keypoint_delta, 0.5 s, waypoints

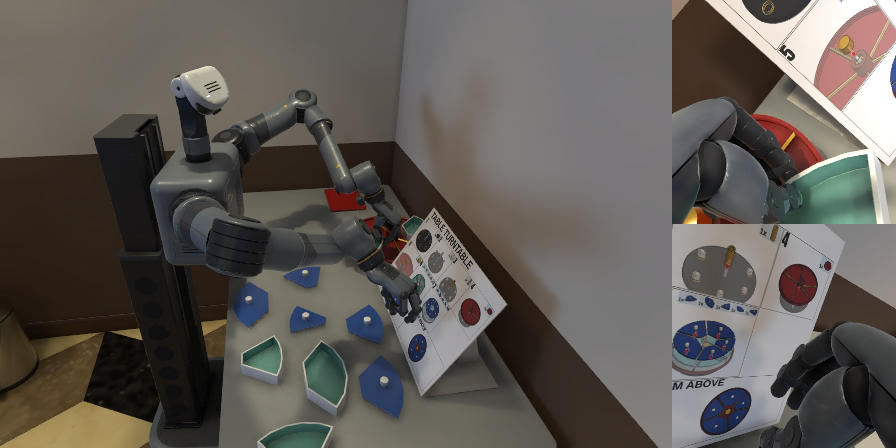R 168 689 764, 13 99 -9, 80 -16 -57, 26, tips 16 26 124, 25 69 125, 6 68 124, -13 40 67. L 162 725 1139, -18 98 2, -97 -18 15, 0, tips 17 -40 123, 24 -54 124, 6 -53 124, -13 -42 57. Base. Camera 841, 1 51 86, 100 -2 0

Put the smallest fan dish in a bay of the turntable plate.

R500500500497501502504500497t500500500i500500500m500500499r500500499 L611487501509500530500500511t506465481i499518491m500518489r500501500 B500500500
